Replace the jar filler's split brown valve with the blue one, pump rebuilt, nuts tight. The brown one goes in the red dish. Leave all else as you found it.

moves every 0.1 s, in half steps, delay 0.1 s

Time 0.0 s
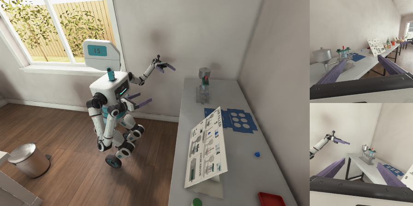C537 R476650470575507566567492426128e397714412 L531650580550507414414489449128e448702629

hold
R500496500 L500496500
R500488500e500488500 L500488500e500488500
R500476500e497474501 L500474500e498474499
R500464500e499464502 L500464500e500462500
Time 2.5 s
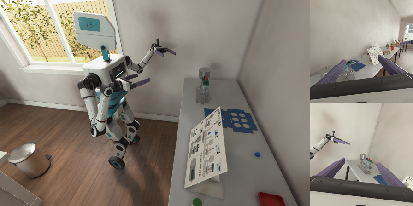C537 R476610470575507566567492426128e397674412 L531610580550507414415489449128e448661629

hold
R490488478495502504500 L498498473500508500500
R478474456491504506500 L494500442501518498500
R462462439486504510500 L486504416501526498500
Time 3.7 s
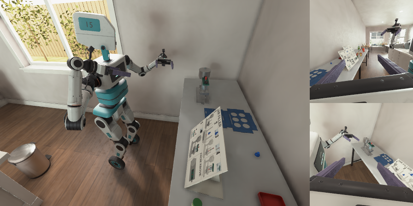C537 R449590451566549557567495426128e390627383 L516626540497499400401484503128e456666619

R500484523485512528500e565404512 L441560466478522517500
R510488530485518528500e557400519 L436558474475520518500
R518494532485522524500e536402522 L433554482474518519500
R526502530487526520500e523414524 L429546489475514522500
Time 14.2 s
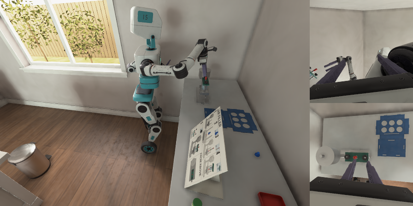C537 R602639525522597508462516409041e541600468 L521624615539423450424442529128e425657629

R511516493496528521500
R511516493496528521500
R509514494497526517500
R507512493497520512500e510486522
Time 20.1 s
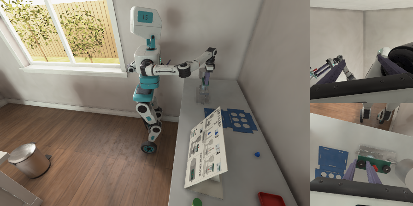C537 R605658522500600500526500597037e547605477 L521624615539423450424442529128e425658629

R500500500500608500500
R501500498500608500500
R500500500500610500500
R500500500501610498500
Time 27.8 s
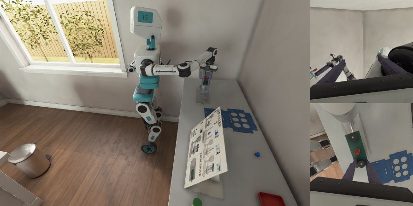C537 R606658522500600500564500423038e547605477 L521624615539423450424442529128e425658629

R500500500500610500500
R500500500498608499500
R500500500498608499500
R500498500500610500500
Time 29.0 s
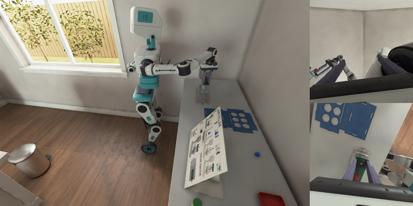C537 R606658522500600500401500513038e547602477 L521624615539423450424442529128e425657629

hold
hold
R500500500500500500463
hold
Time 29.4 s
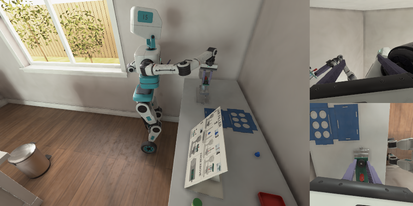C537 R606658522500600500408500540038e547602477 L521624615539423450424442529128e425657629

hold
hold
hold
hold
R498500499500452500500
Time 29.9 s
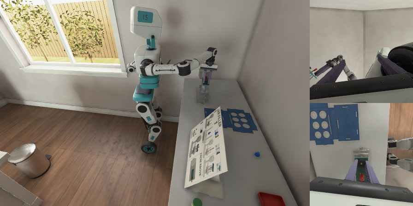C537 R606658522500600500409500541028e547602477 L522624615539423450424442529128e425657629

R498500499500406500500
R498500499500392500500
R500500500500392500500
R500500500500392500500
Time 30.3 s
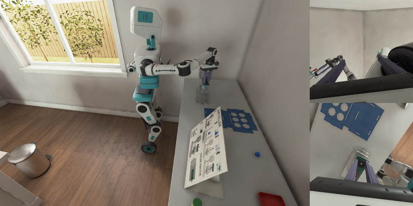C537 R606658522500600500403500476028e547603477 L522624615539423450424442529128e425657629

R500500500500390500500
R500500500500390500500
R500500500500392500500
R500500500500392500500
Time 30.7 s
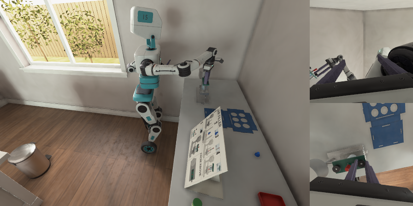C537 R606658522500600500462500408028e547604477 L521624615539423450424442529128e425657629

R500500500500390500500
R500500500500390500500
R500500500500390500500
R500500500500390500500
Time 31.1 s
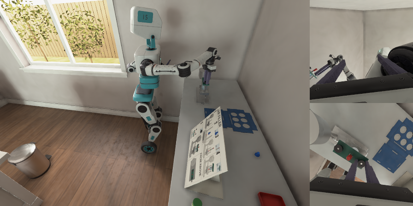C537 R606658522500600500533500406028e547604477 L521624615539423450424442529128e425657629

R500500500500392500500e498496499
R500500500500392500500
R499500502500390500500
R499500502500390500500
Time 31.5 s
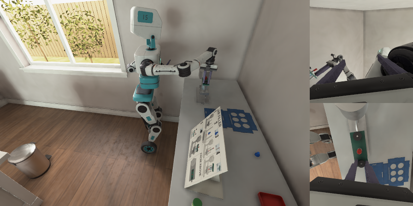C537 R606658522500600500596500471028e547604477 L522624615539423450424442529128e425658629

R499500502500390500500
R499500502500390500500
R499500502500392500500
R499500502500392500500
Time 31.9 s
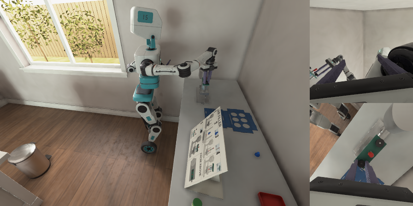C537 R606658522500600500591500542028e547605477 L522624615539423450424442529128e425658629

R499500502500390500500
R499500502500390500500
R499500502500390500500
R499500502500390500500
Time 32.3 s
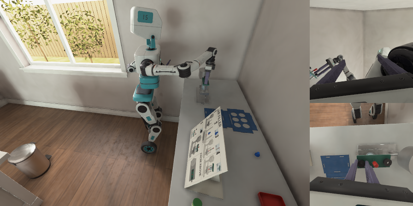C537 R606657522500600500530500595028e547605477 L522624615539423450424442529128e425658629

R497500501502398501510
R497500501502438501509
R497500501500478500500
hold
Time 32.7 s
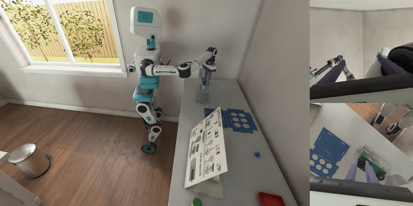C537 R606657522500600500472500596028e547606477 L522624615539423450424442529128e425658629

hold
hold
R501500498500510500500
R501500498500548500500
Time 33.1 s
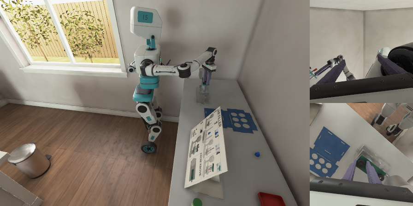C537 R605657522500600500472500596037e547606477 L521624615539423450424442529128e425658629

R500500500500588500500
R500500500500606500500
R502500501500608500500
R502500501500608500500e501492503
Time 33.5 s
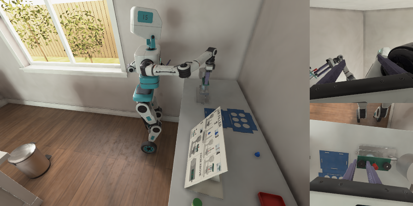C537 R605658522500600500536500593037e547606477 L521624615539423450424442529128e425658629

R500500500500610500500
R500498500500610500500
R500500500500608500500
R500500500500608500500
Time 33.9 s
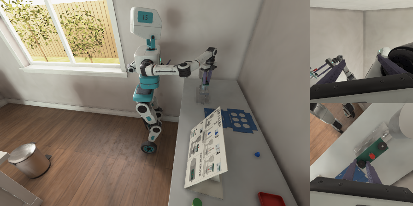C537 R606657522500600500593500536037e547605477 L521624615539423450424442529128e425658629

R500500500501610498500
R500500500501610498500
R500500500500608500500
R500500500500608500500
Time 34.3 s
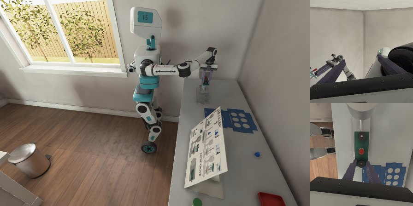C537 R606657522500600500589500455037e547604477 L521624615539423450424442529128e425658629

R500500500500610500500
R500500500500610500500
R500500500500608500500
R500500500500608500500
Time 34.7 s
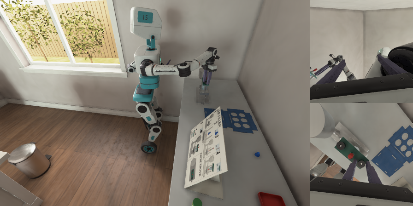C537 R606657522500600500527500404037e547604477 L521624615539423450424442529128e425658629

R500500500500610500500e498490499
R500500500500610500500
R500500500500608500500
R498502499500608500500
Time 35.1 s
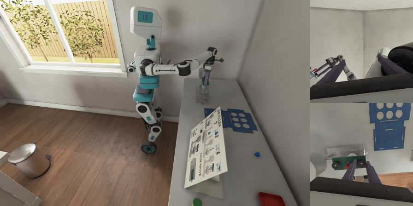C537 R606658522500600500439500421037e547603477 L521624615539423450424442529128e425657629

R500500500500610500500
R500500500500610500500
R500500500500608500500
R500500500500608500500
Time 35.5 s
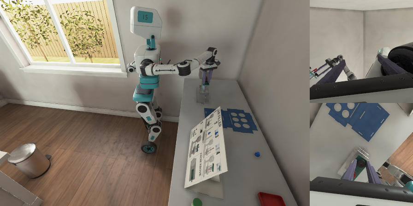C537 R606658522500600500400500492037e547602477 L522624615539423450424442529128e425657629

R500500500499602502500
R500500500499562502500
R500500500500522500500
hold
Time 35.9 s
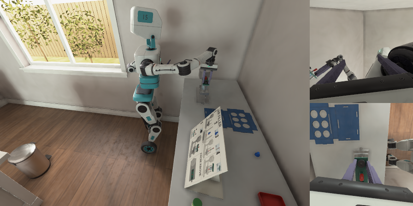C537 R606658522500600500409500540037e547602477 L522624615539423450424442529128e425657629

R500500500500500500463
R500500500500498500500
hold
hold
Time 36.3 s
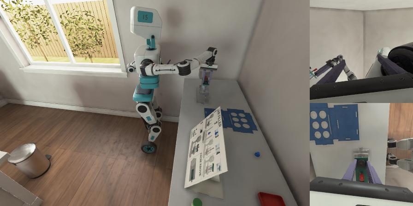C537 R606658522500600500408500540037e547602477 L521624615539423450424442529128e425657629

hold
hold
R500500500500492500500
R500500500500454500500
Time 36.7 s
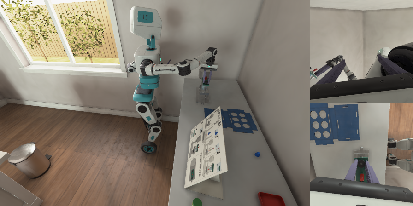C537 R606658522500600500407500538029e547602477 L522624615539423450424442529128e425657629

R500500500500414500500
R500500500500394500500
R500500500500390500500
R500500500500392500500
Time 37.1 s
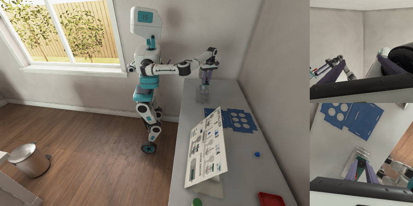C537 R606658522500600500403500476029e547602477 L521624615539423450424442529128e425657629

R500500500500392500500
R500500500500390500500
R500500500500390500500
R500500500500390500500
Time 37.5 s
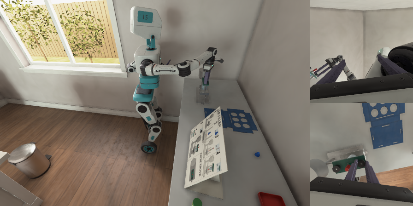C537 R606657522500600500453500412029e547603477 L521624615539423450424442529128e425657629

R500500500500390500500
R500500500500392500500
R500500500500392500500
R500500500500390500500
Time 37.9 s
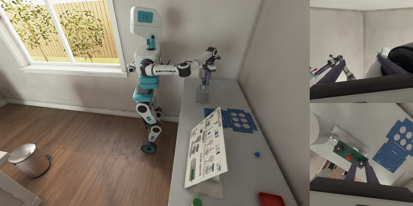C537 R606657522500600500533500406029e547604477 L521624615539423450424442529128e425657629

R500500500500390500500
R500500500500390500500
R500500500500390500500
R499500502500392500500
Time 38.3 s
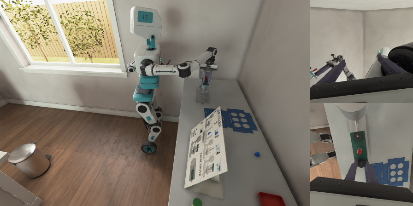C537 R606657522500600500592500461029e547605477 L522624615539423450424442529128e425657629

R499500502500392500500
R499500502500390500500
R499498502500398500500
R499496502500436500500
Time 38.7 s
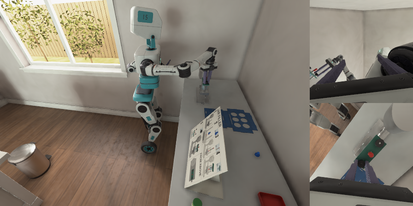C537 R606657522500600500591500541029e547605477 L522624615539423450424442529128e425657629

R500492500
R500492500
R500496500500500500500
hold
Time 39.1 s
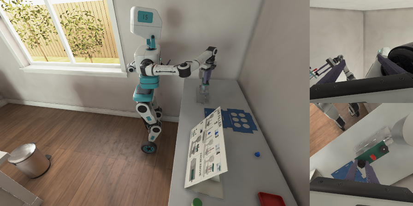C537 R606656522500600500582500557029e547605477 L521624615539423450424442529128e425657629

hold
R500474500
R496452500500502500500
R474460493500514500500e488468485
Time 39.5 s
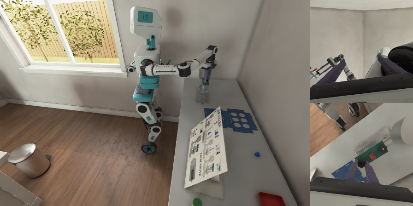C537 R605651522500600500582499557029e547602478 L522624615539423450424442529128e425657629

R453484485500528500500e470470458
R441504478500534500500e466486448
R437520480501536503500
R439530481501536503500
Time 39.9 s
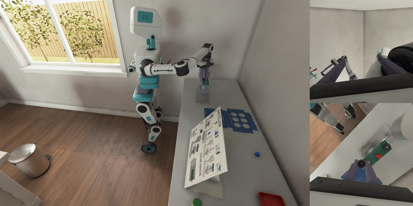C537 R595650519501600500592499539029e542599470 L521624615539423450424442529128e425658629

R439536481501536503500
R437548480502536501500
R439562481502536501500
R447578484501530503500
